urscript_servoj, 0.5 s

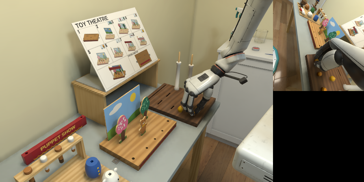R joints 36 37 124 -99 -53 36, 471 -113 30, 10 2 -100, 48 87 7, 4, tips 22 53 176, 33 80 177, 9 78 177, -14 58 82, -30 58 75. Torso joints 576. Base. Camera 73 630 610, 62 -60 -50, -70 -71 -2
servoj([0.6259, 0.6376, 2.1566, -1.7247, -0.9226, 0.6304])
rq_move(247)
set_thumb([0.022, 0.053, 0.176])
set_index([0.033, 0.080, 0.177])
set_middle([0.009, 0.078, 0.177])
set_ring([-0.014, 0.058, 0.082])
set_little([-0.030, 0.058, 0.075])
set_torso([0.576])
set_base([0.000, 0.000, 0.0000])

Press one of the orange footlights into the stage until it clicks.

servoj([0.5727, 0.5097, 2.2165, -1.7458, -0.9508, 0.7331])
rq_move(255)
set_thumb([0.023, 0.063, 0.173])
set_index([0.032, 0.075, 0.176])
set_middle([0.008, 0.074, 0.175])
set_ring([-0.014, 0.060, 0.079])
set_little([-0.030, 0.059, 0.073])
set_base([0.000, 0.000, 0.0001])
